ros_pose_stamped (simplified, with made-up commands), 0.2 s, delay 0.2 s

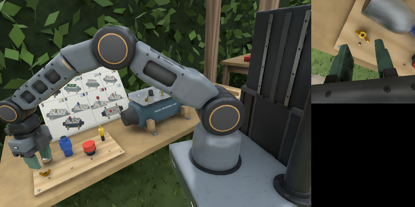R 607 -127 66, 0 0 -100, -43 -90 0, 37. Base. Camera 308 394 429, -17 -90 -40, -97 22 -8
pose: {position: {x: 0.6068, y: -0.1267, z: 0.0661}, orientation: {x: 0.975, y: -0.222, z: 0.001, w: 0.002}}
gripper: {position: 0.0369}
base: {forward: 0.0000, left: 0.0000, turn_left: 0.000}

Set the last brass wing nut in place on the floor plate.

pose: {position: {x: 0.6055, y: -0.1250, z: 0.0347}, orientation: {x: 0.971, y: -0.237, z: -0.002, w: -0.001}}
